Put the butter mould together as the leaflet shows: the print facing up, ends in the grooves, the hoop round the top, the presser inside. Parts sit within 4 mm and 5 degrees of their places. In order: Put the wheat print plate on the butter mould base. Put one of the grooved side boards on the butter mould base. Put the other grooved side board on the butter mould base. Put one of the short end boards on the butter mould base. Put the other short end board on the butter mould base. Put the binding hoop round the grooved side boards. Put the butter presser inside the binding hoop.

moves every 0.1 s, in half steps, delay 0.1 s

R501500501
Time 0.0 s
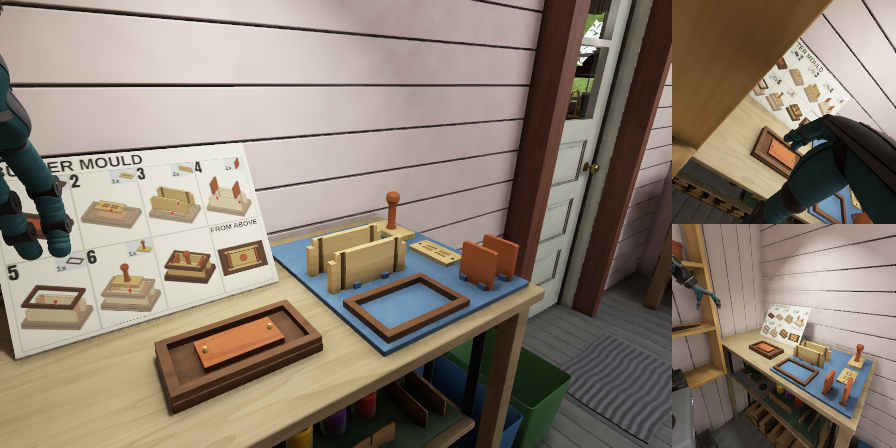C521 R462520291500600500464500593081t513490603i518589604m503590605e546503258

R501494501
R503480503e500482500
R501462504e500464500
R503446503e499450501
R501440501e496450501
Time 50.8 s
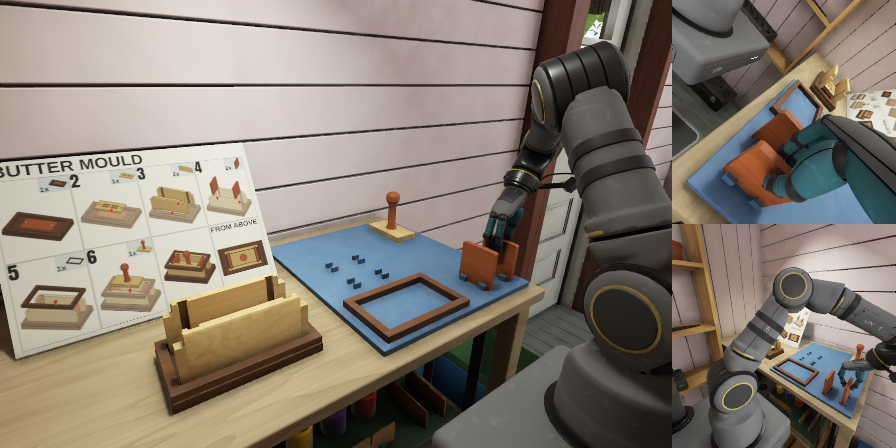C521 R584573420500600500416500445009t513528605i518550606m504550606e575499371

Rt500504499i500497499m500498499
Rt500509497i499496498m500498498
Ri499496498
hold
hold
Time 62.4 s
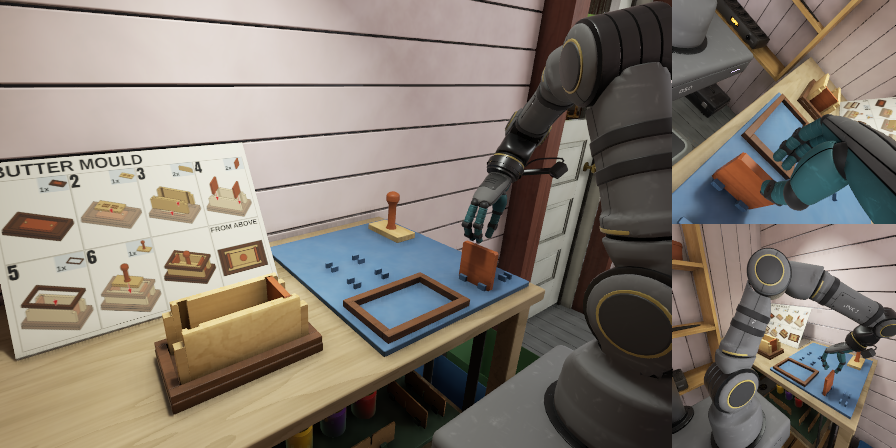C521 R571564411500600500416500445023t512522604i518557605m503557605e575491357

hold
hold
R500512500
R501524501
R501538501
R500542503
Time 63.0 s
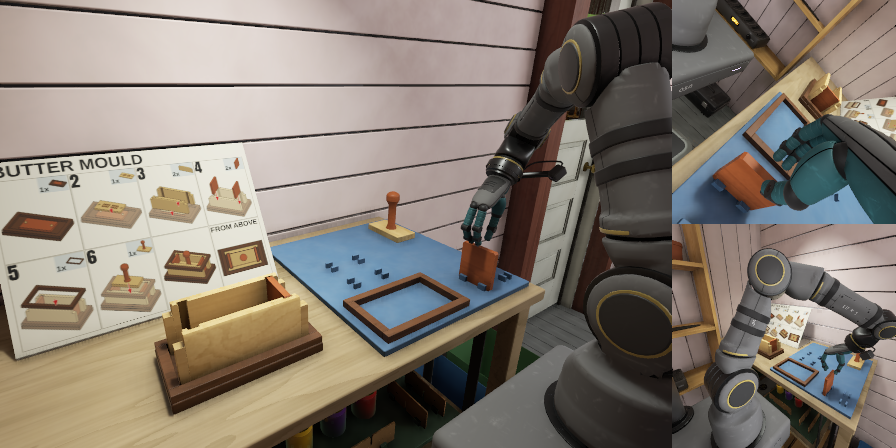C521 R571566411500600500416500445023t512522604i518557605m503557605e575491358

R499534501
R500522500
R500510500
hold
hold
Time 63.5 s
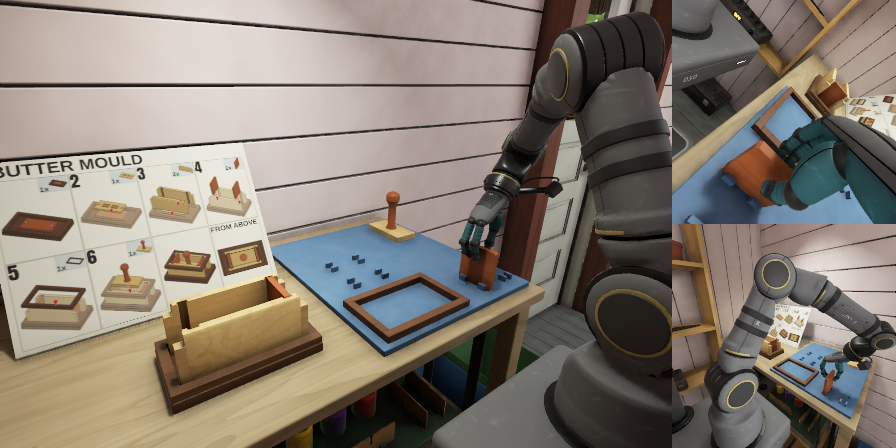C521 R571573411500600500416499445023t512522604i518557605m503557605e574493360

Rt500502500i500498500m500498500
Rt500504500i500496500m500496500
Rm500496500
Rt500503500i500496500m500496500
Rt500503500i500496500m500496500
Ri500496500m500496500
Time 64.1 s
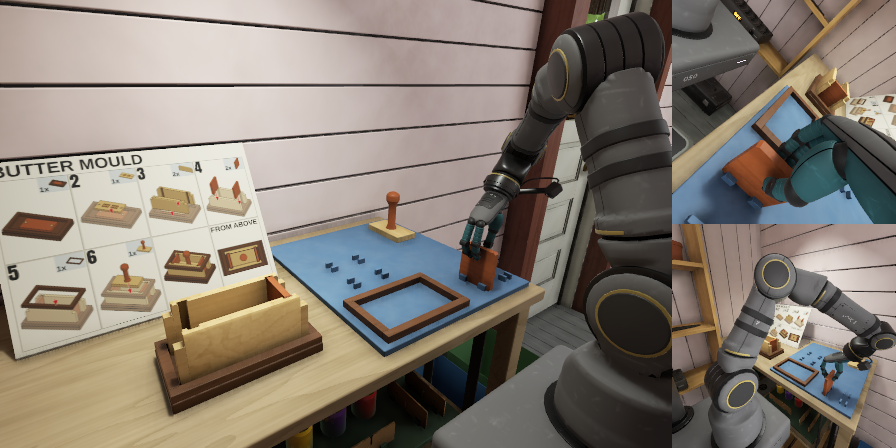C521 R571573411500600500416500445015t513526604i518553605m503553605e574493360

Rt500503500i500496500m500495500
Rt500503500i500496500m500495500
Rt500499500i500495500m500495500
Rt500501500i500499500m500499500
Rt501506498i500498499m500499499
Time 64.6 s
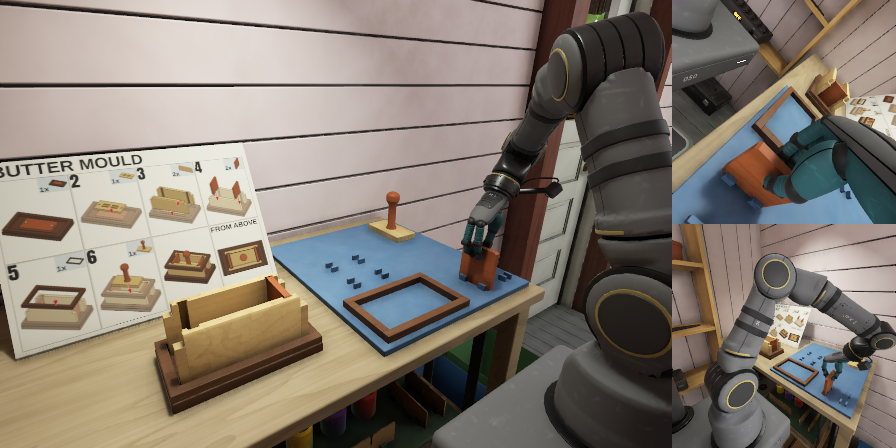C521 R571573411500600500416500445008t513527605i518547606m503547606e574493360

Rt501509498
Rt501509498i500497499m501498499
Ri500496499
Rt500506498
Ri499495498m500496498
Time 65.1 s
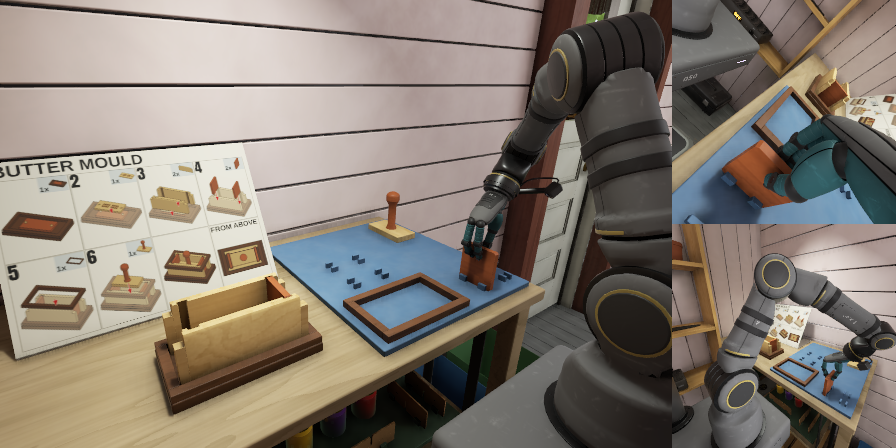C521 R571573411500600500416500445006t513529604i518548606m504548606e574493360

hold
hold
R500490500
R500476500
R497452500
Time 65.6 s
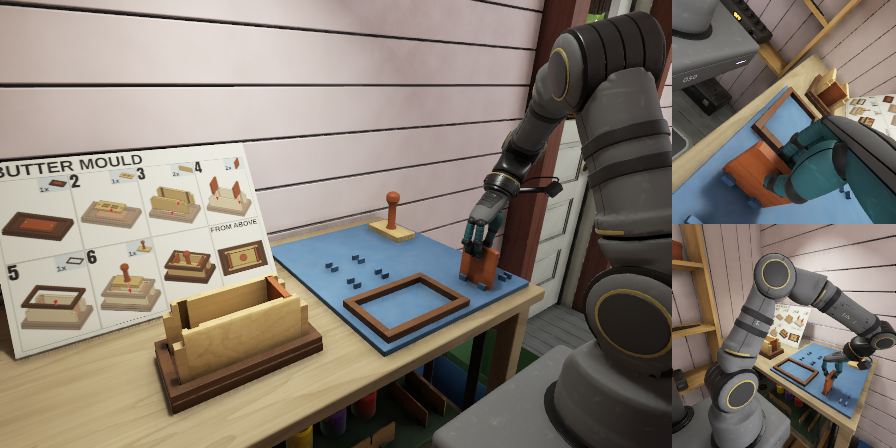C521 R571572411500600500416500445006t513528604i517547605m504547605e574493360

R493432499
R477416492
R460410480
R435416469
R418428461
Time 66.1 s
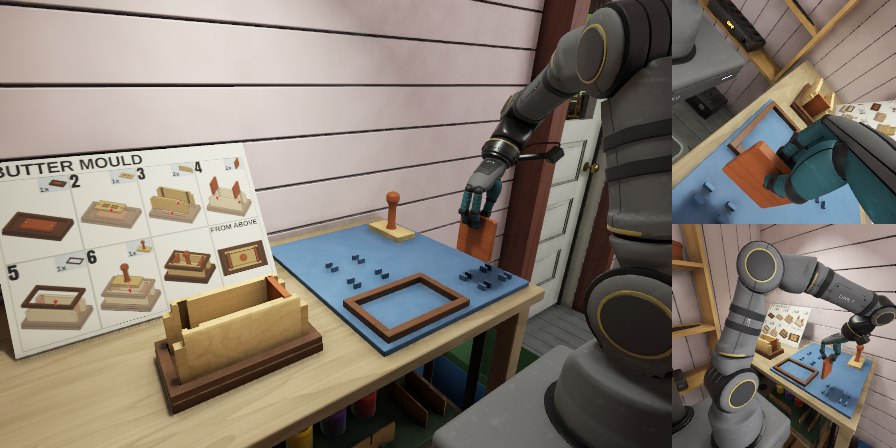C521 R566555409500600500416500445006t513528604i517547605m504547605e576489352

R402450454
R395468449i500497499m500498499
R391484448
R390494449
R390498449
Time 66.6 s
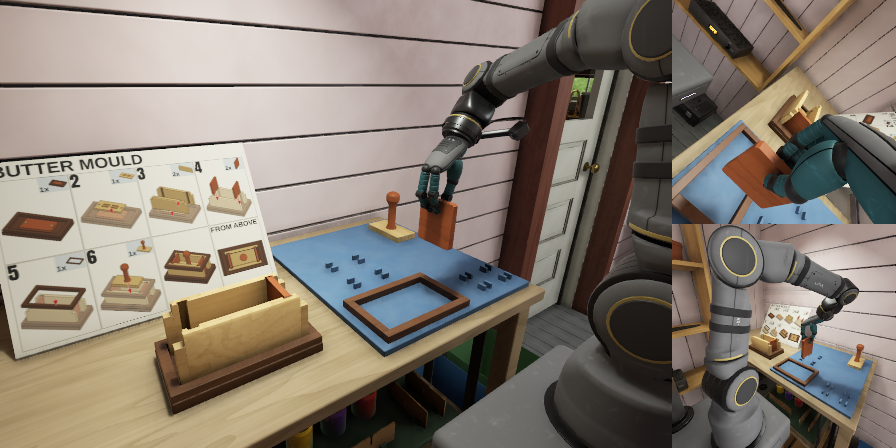C521 R542545398500600500416500445006t513528604i518547605m503547605e580486341

R388500448
R388500448
R390500447
R390500447
R388500448
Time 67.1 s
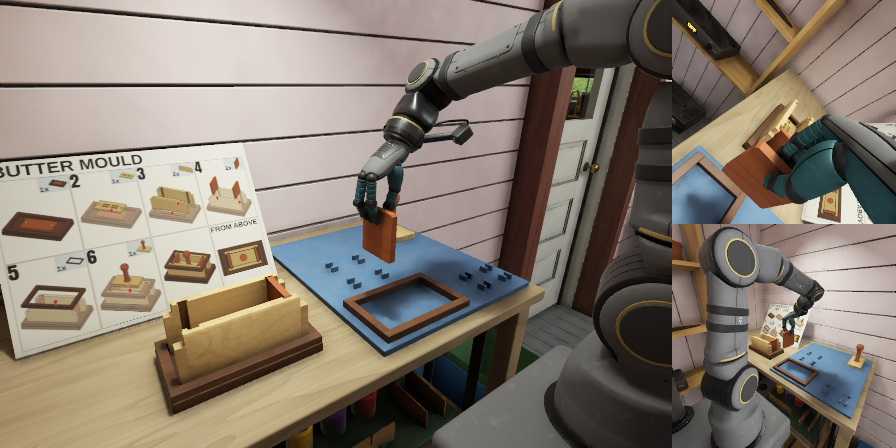C521 R516546385501600500416500445006t513529604i518547605m503547605e579485338

R390500449
R390500449
R390500449501502501500
R388500451
R388500451
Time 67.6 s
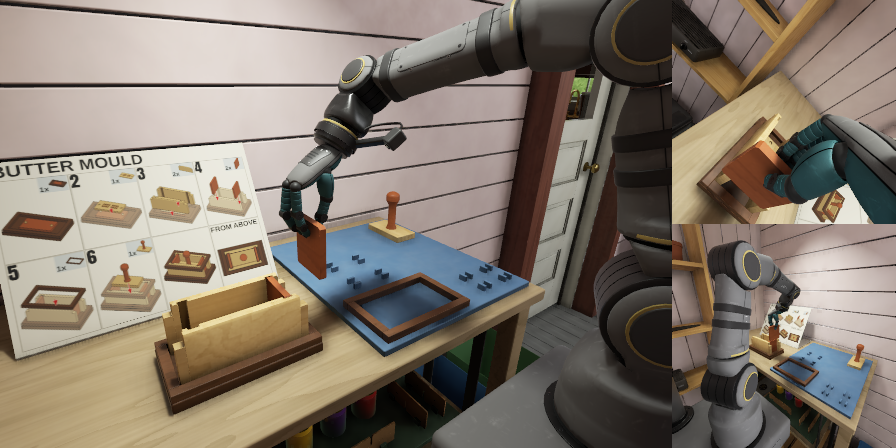C521 R490545372501600500416501446006t513529604i518547605m503547605e571487340

R390500449e434522507
R388500448499500501500e429528503
R390502449
R399510456
R415518463
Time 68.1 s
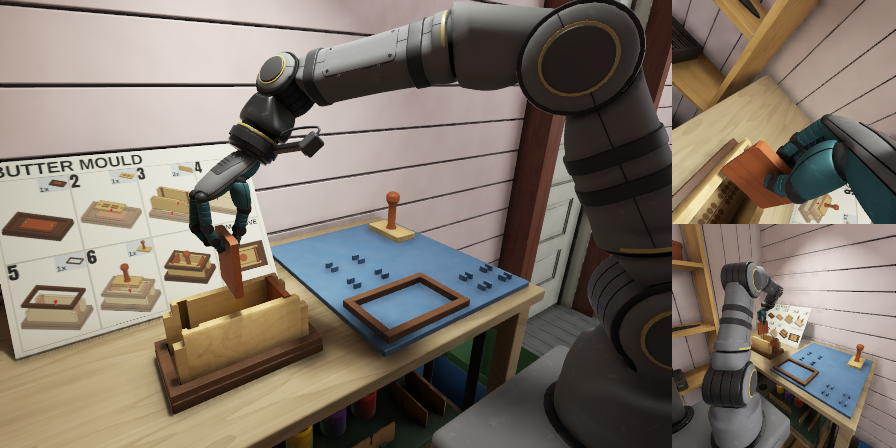C521 R464546359501600500416501446006t513529604i518547605m503547605e555492342

R441522475
R463518486
R484510496
hold
hold
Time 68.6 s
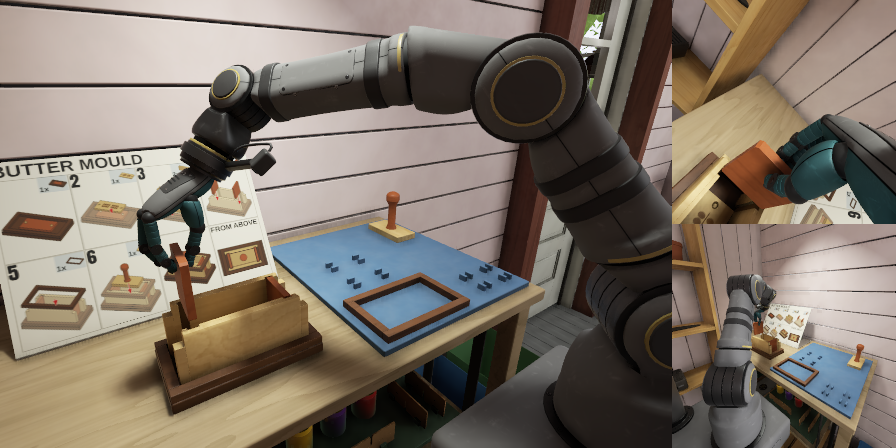C521 R453549354500600500416500446006t513529604i518547605m503547605e545498342

R501500501
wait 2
R501504504
R500508506499498501500
R500510506
R500510503
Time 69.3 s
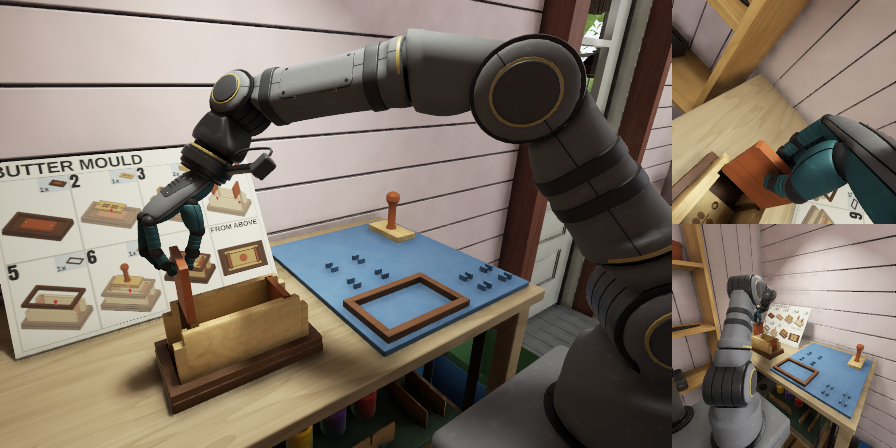C521 R452551355500600499416499445006t513529604i518547605m503547605e545499343

R501512501
R501512501
R503508503
hold
hold
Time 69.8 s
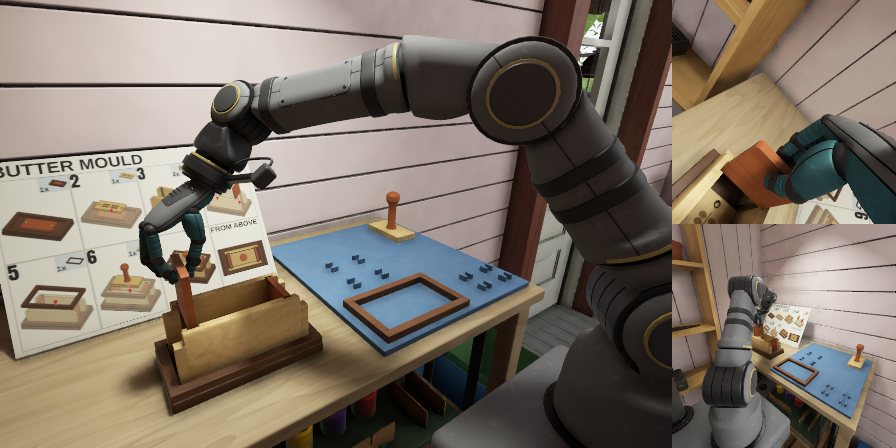C521 R452553355500600499416499445006t513529604i518547605m503547605e545499343

R501498501
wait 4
R503498503
hold
hold
hold
R503510500
R501524499500498500500
R503540500499498501500
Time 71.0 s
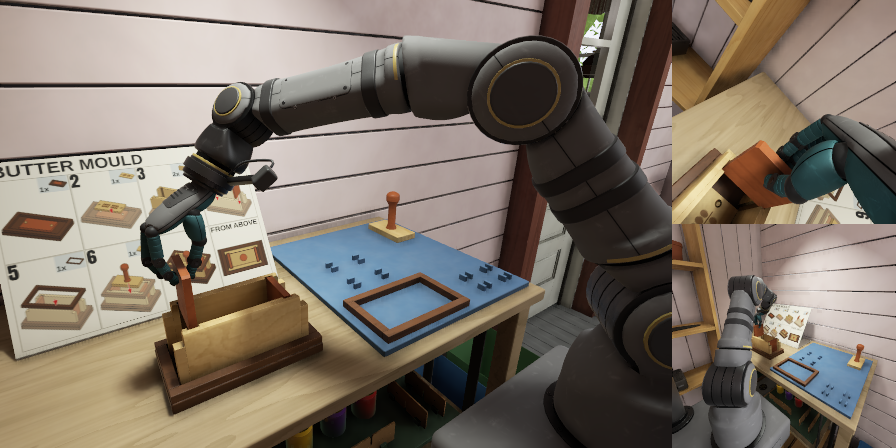C521 R452555355500600499416499445006t513529604i518547605m503547605e545499343

R501552501
R501556501
R501556501
R501548501
R503536503
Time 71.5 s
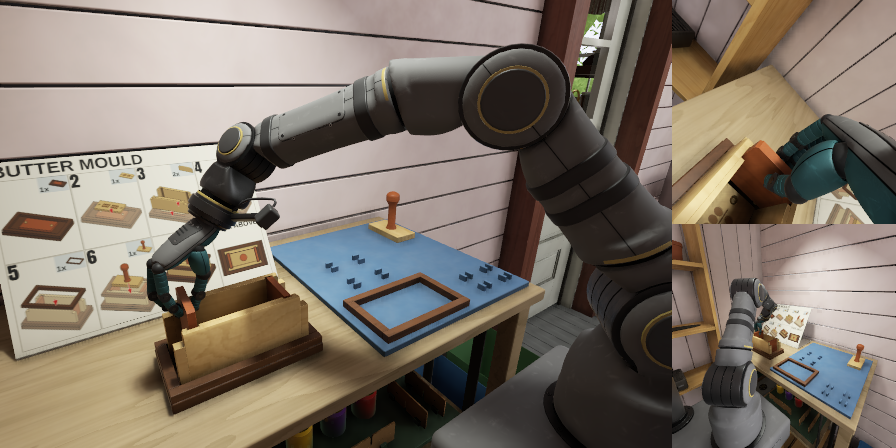C521 R452567355499600499417498444006t513529604i518547605m503547605e543500344

R503524503501500499500
R501514501
hold
R501502501
hold
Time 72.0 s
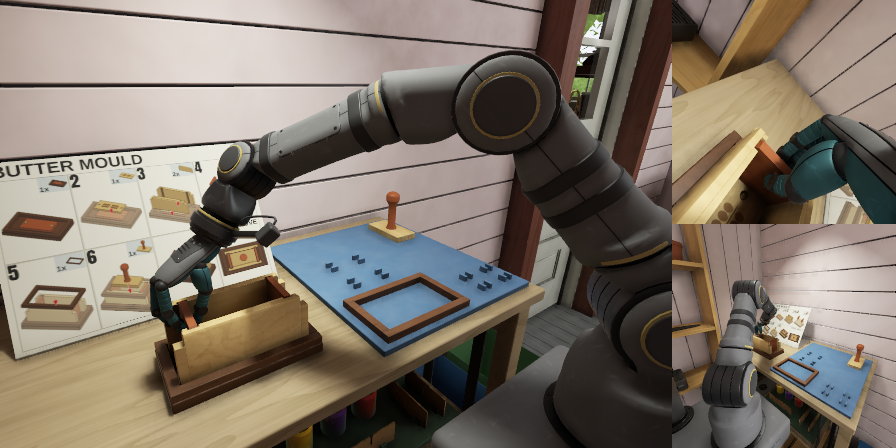C521 R452572355500600499417499444006t513529604i518547605m503547605e542502345

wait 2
Rt500503499i500498499m500499499
Rt500499500i500499500m500499500
Ri500501500m500501500
Rt500499500i500502500m500502500
Rt500498500i500503500m500503500
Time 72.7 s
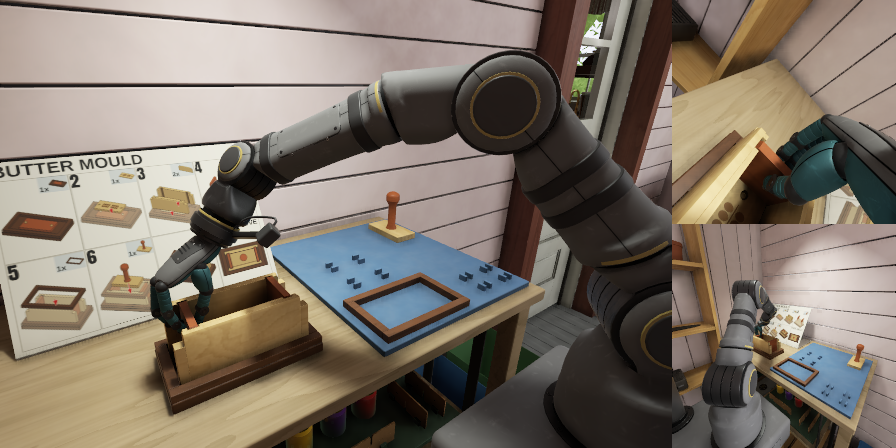C521 R452572355500600499417499444009t513527604i518548605m503548605e542502345

Rt500497500i500503500m500503500
Rt500496500i500506500m500506500
Rt500498500
hold
hold
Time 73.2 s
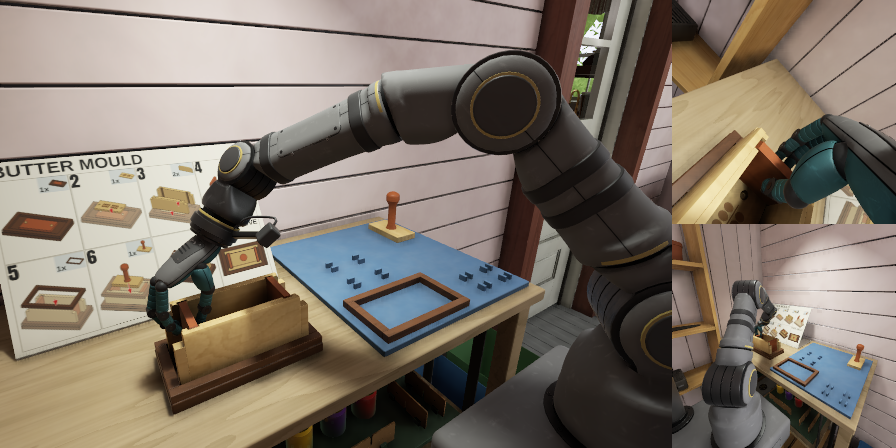C521 R452572355500600499417499444019t513523604i518555605m503555605e542502345

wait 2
R501488501
R504476501
R510456504
R521440510501500499500t500497500i500503500m500503500
R544434518
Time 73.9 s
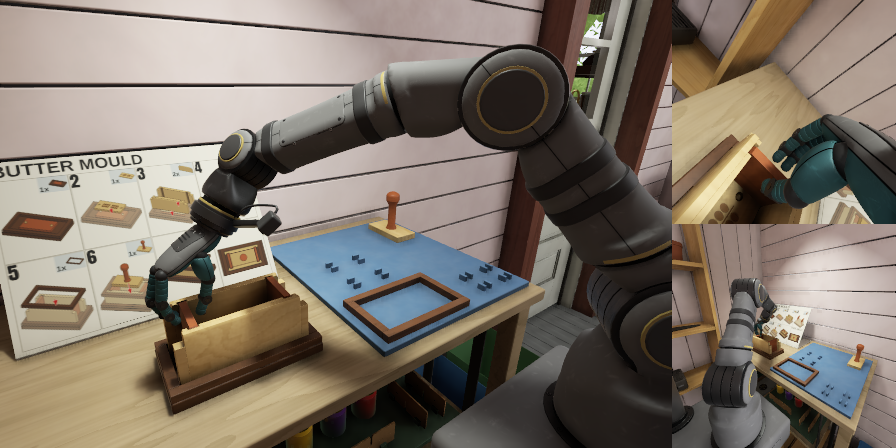C521 R453567355500600499417500444020t513523604i518556605m503556605e543500345

R568440528501500496500i500502500m500502500
R591460537503500494500
R603476541503500494500
R609490544503500494500
R613498545503500494500
